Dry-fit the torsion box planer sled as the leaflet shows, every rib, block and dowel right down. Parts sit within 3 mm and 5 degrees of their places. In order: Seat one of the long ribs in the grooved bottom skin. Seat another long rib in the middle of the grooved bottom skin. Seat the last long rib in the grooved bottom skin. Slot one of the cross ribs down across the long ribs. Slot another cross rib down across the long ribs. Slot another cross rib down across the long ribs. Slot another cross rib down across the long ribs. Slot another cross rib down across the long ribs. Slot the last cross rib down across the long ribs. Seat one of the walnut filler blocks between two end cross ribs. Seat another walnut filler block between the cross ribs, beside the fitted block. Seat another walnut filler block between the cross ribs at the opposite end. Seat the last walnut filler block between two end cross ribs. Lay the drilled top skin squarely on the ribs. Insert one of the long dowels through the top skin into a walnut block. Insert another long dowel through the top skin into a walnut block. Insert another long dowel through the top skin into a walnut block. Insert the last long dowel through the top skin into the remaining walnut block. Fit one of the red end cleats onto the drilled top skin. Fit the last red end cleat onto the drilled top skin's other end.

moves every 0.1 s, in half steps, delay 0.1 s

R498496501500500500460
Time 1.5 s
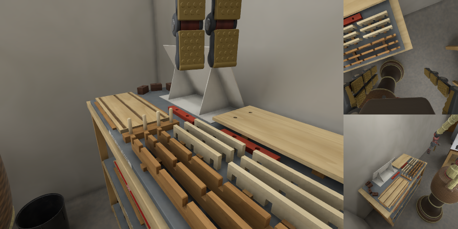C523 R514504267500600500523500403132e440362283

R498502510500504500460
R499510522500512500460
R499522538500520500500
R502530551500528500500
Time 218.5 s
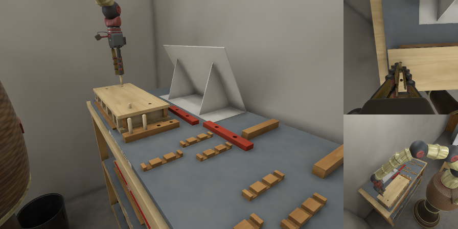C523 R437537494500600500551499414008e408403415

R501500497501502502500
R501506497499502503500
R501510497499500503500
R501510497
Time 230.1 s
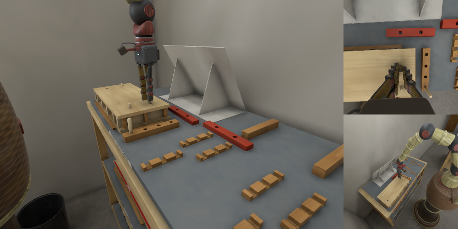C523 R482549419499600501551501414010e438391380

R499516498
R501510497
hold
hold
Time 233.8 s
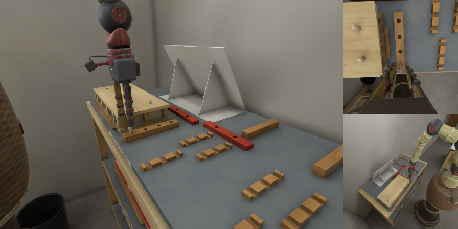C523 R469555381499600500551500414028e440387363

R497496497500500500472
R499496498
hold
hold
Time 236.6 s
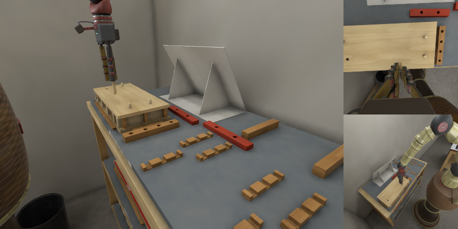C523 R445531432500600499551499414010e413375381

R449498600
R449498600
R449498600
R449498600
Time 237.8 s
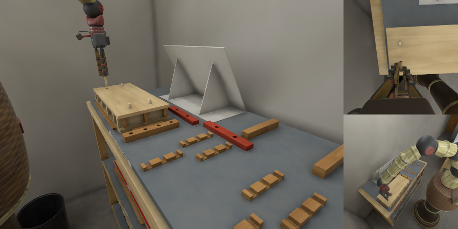C523 R420537484500600499551500414010e399394410

hold
R498496496
hold
R498502496
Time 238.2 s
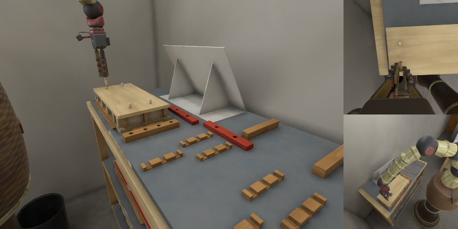C523 R420537484500600500551500414010e399394410

R498504494
R498508494
R498508496
R499510498
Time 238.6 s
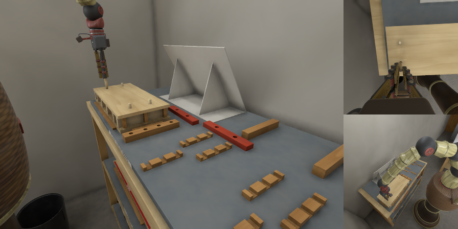C523 R420539484500600500551500414010e399395411

R501510497
R500512496
R501512497
R501514497
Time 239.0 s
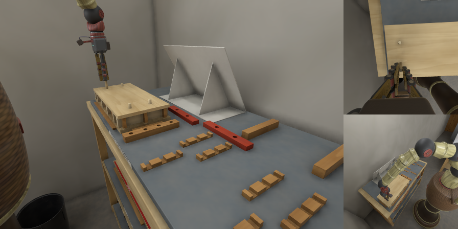C523 R420542484500600500551500414010e400397412

R500518496
R500520496
R498518496
R498518496
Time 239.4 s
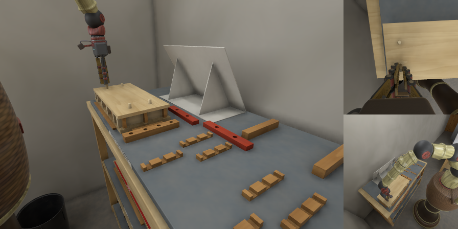C523 R420546484500600500551500414010e400400413

R500518496
R500518496
R501516497
hold
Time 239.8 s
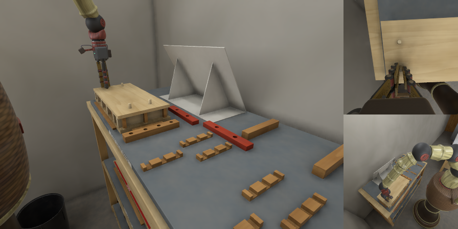C523 R420551484500600500551500414010e400403415

hold
R498498496
hold
R498498496500500500518
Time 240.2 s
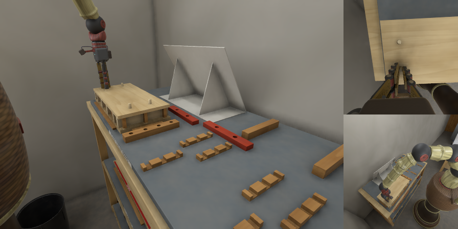C523 R420552484500600500551500414010e401404415

hold
hold
hold
hold
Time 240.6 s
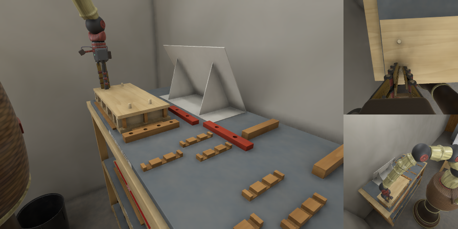C523 R420552484500600500551500414016e400404415

hold
hold
hold
R501476497
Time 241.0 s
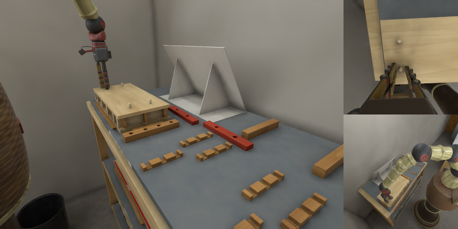C523 R420552484500600500551500414028e400404415

R504454494500498500500
R525440483500488500500
R548450464500476500520
R568468456500468500500
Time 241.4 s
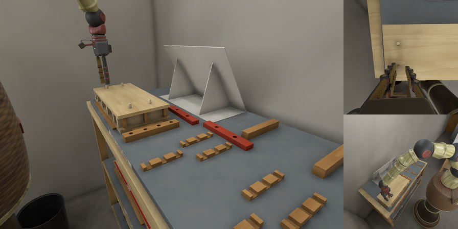C523 R423544482500600500556500417028e401399412

R578486449500464500500
R580496448498462501500
R580496448499462498500
R580498448499462498500
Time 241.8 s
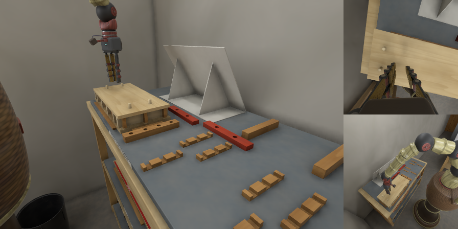C523 R439541472499600500575501434034e409395406

R579496446499462498500
R579496446500462500500
R581496446500462500500
R581496446499462498500
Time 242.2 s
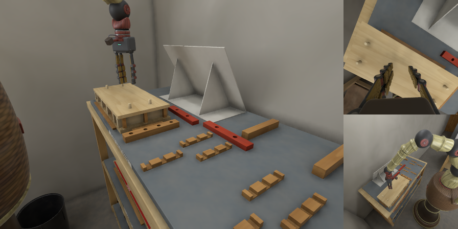C523 R456541461499600500591501458048e419394401

R580496448499462498500
R580496448499462498500
R579496446499462498500
R581496446499462498500
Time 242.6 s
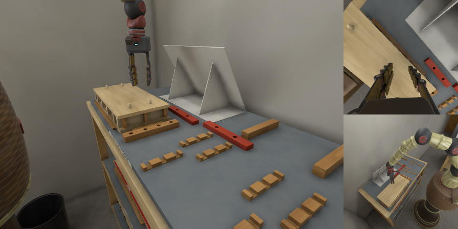C523 R473541450499600500599501484048e428394395

R582496447500462500500
R580498448502462499500
R579498446501462497500
R579496446499462498500
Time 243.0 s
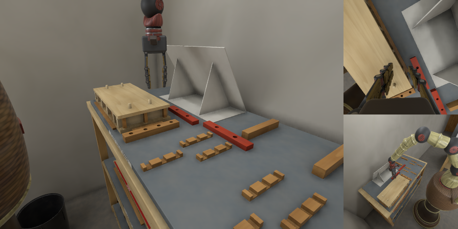C523 R490541439499600500599501513048e438395389

R580498448499462498500
R576518448499464498500
R571536452499466498500
R550558465500476500500
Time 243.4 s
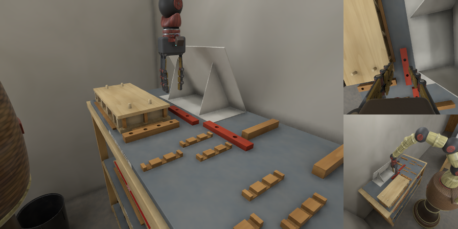C523 R506544429499600500592501539048e447399383

R531568480501486497500
R510564489501494497500
R500544496
R496520500499500498500
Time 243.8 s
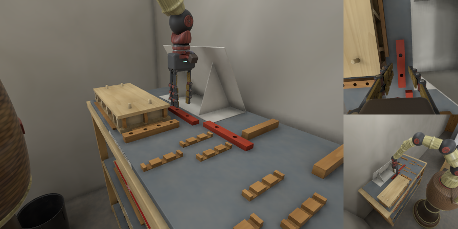C523 R513557425499600500588501548048e454410382

hold
hold
hold
R503516497
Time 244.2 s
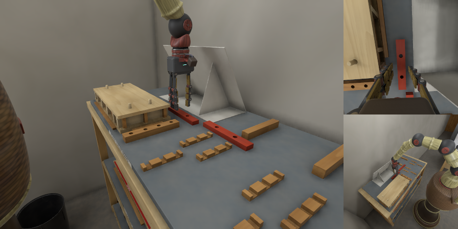C523 R513559425500600499588501548048e455412383

R507534495
R504542494
R501532497
R497518497
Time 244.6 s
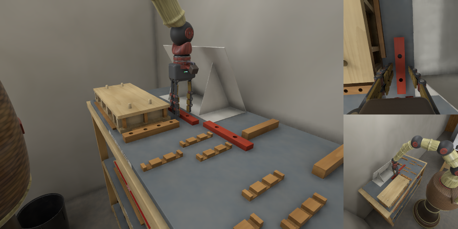C523 R514566425499600499588501548048e456417384

hold
hold
R499496498500500500460
R499496498500500500460
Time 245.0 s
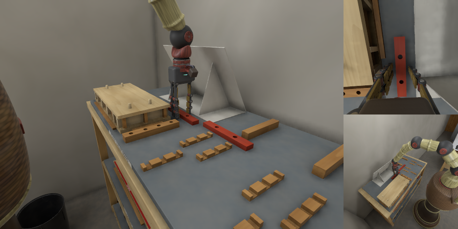C523 R513568424500600499588501548048e457419384

R499496498500500500460
hold
R497496499500500500460
R499496498500500500465
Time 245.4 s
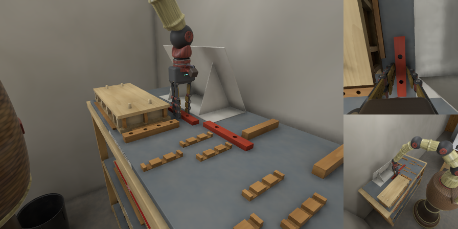C523 R513568424500600499588501548031e457419384

hold
hold
hold
hold
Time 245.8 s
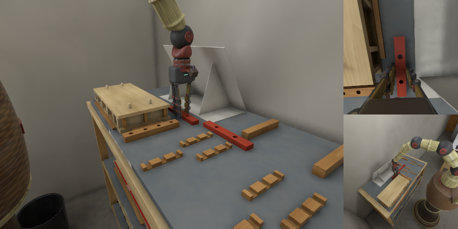C523 R514568424499600499588501548029e457419384

hold
hold
R497478499
R497458499
R500428500
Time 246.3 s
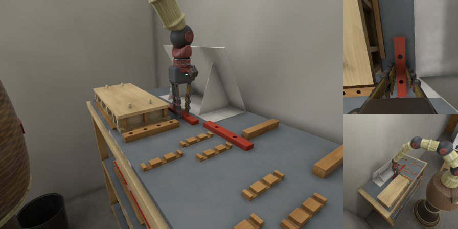C523 R513567424499600499588501548029e457418384

R495412498500502500500
R489400496500510500500
R479406492500520500500
R472434490499530503500
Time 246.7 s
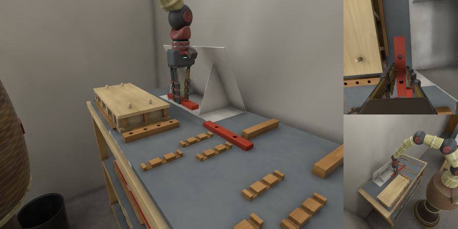C523 R513550424500600500589500545029e452405381

R466468491499536503500
R463492490499538503500
R463496490500540500500
R462496488500540500500
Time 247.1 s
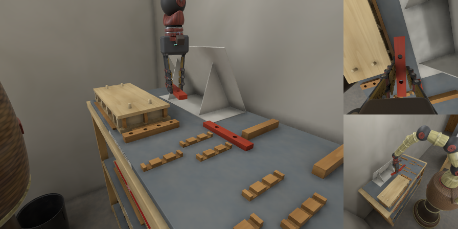C523 R506542423500600500597500522029e447397379

R462496488500538500500
R462496488501538502500
R464496487501538502500
R464496487501538502500
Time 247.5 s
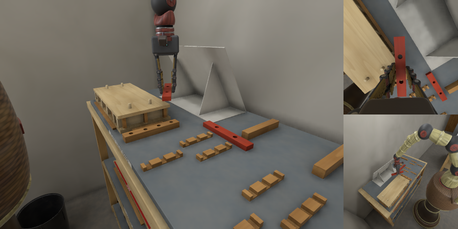C523 R499542421500600500600500494029e444393378

R465496489500538500500
R463498490498538501500
R462496488498538501500
R464496487501538502500
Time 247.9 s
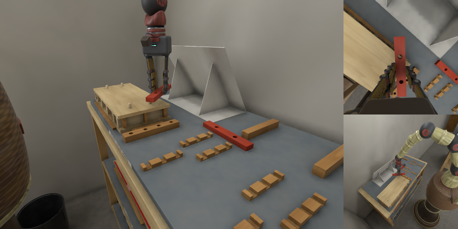C523 R491542419500600500594500466029e440390378

R464496487501538502500
R464496487500538500500
R464498487500538500500
R465496489500538500500
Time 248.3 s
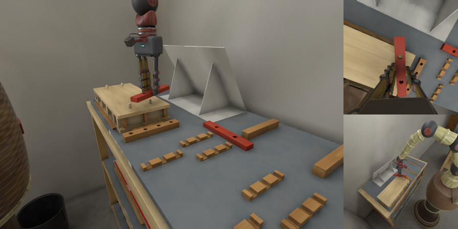C523 R484542417499600500581500441029e437387377

R465496489501538502500
R467496488501536502500
R468498487500534500500
R476506491500524500500
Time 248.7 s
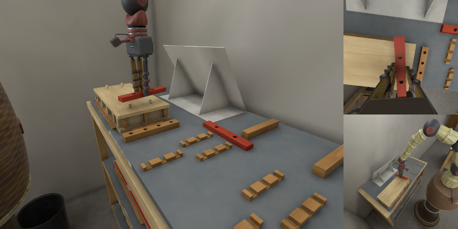C523 R476542415499600500562501421029e433385376

R487512495500514500500
R494512496
R498504496500502500500
hold
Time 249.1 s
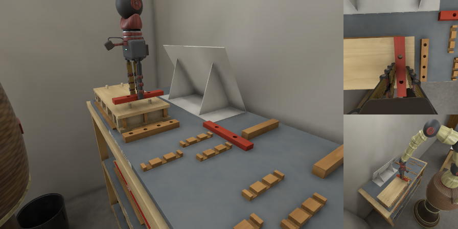C523 R473544414499600500551500414029e433385377

R498494496
hold
hold
R501504497
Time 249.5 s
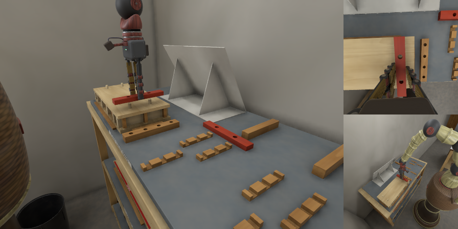C523 R473544414500600500551500414029e432385377

R501508497
R499512498
R499510498
R498514496
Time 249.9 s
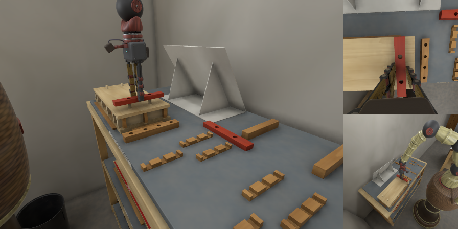C523 R473546414499600500551500414029e433387378

R500516496
R501518497
R501516497
hold
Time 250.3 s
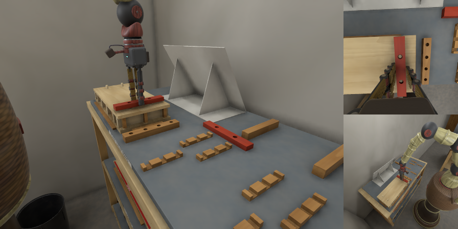C523 R473550414499600500551500414029e435390379

R498502496
hold
hold
R499496498
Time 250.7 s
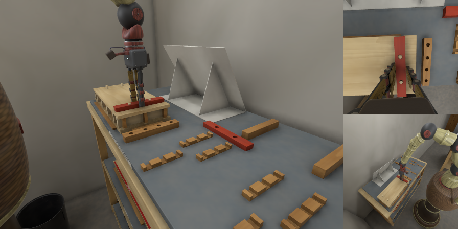C523 R473551414499600500551500414029e435390379

hold
hold
hold
R500498496500500500517
hold
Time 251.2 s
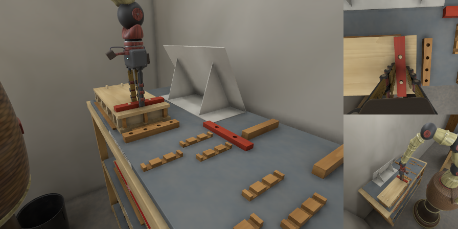C523 R473551414499600500551500414029e435390379

hold
hold
hold
R499496498
hold
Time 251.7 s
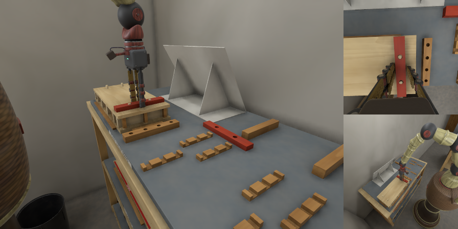C523 R473551414499600500551500414042e435390379

hold
hold
hold
R499476498
R502456495502504499500
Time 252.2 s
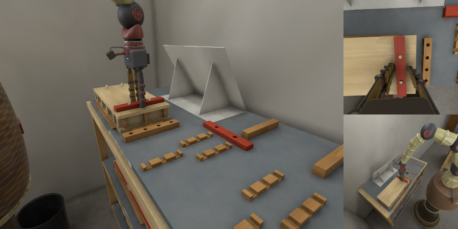C523 R473551414499600500551500414046e435390379

R519446488502514499500
R537452480500524500503
R554470474500532500500
R562488471501538502500
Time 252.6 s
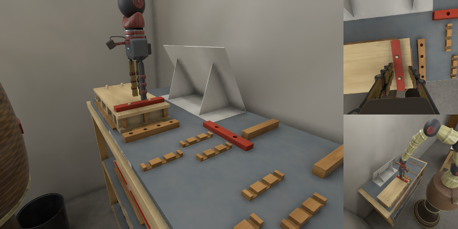C523 R477542412500600501543501410046e434384375

R564498470499540503500
R562498471498540501500
R559498470499538498500
R559496470501538497500
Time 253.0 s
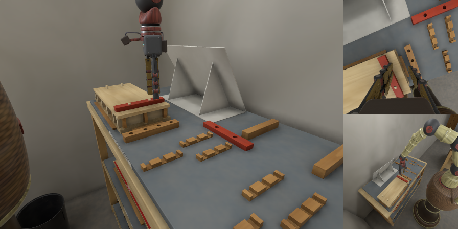C523 R490541406499600500516501401049e440386371

R559496470499540498500
R559496470500540500500
R560498472500538500500
R562498473499538498500
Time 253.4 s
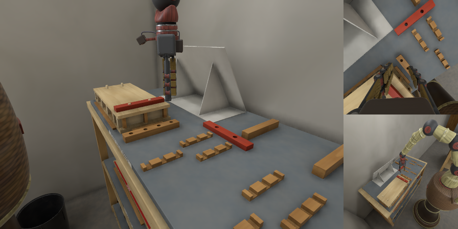C523 R503541400499600501487501401049e447389367

R560498472499538498500
R559496470499540498500
R557496471499540498500
R560496472499538498500
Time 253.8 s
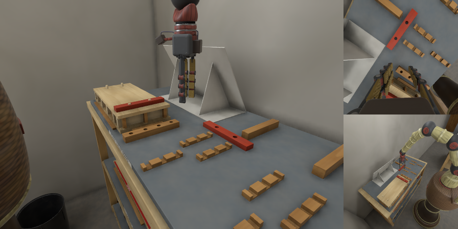C523 R516541394499600501460500408049e453393363

R558498473500538500500
R560496472500538500500
R557498471499538498500
R558498473499540498500
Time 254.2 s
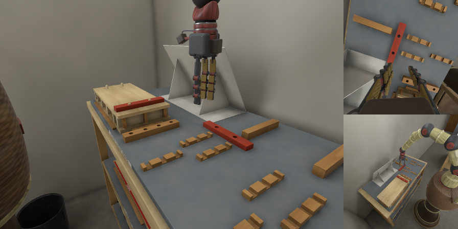C523 R529541388499600501436500423049e460398360

R556514474499540498500
R552532475499536498500
R540558481501526497500
R523572488501516497500
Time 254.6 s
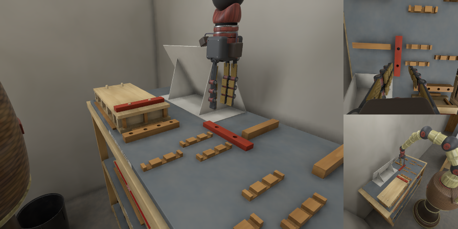C523 R541545383499600500417499444049e467406357

R507566495
R500544500
R496520502
hold
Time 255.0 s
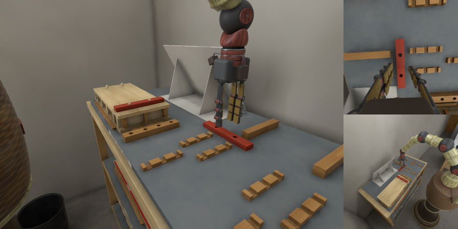C523 R545558381500600500413500451049e472417357

hold
hold
hold
R496496500500502500500
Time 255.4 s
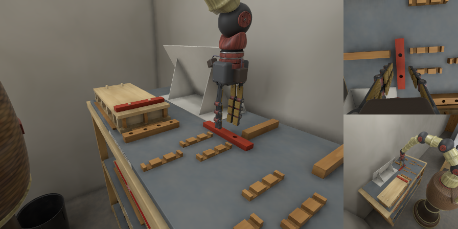C523 R545559381500600501413500450049e472417357

R496506500
R497522499
R497536499
R498536501
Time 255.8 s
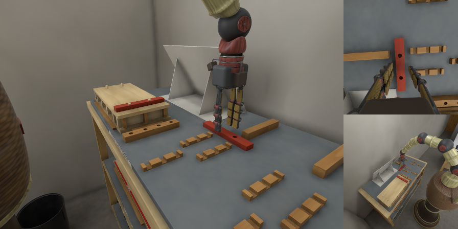C523 R545563381500600500413500451049e472419357

R496526502
R498508501
R497498499
R497494499500500500460
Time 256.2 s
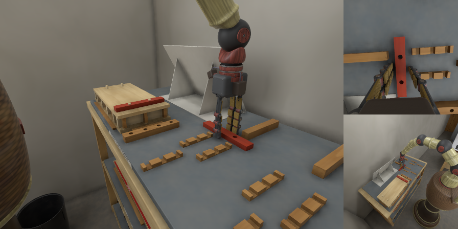C523 R545568381500600500413500451049e474424358

R496496500500500500460
R498496501500500500460
hold
hold
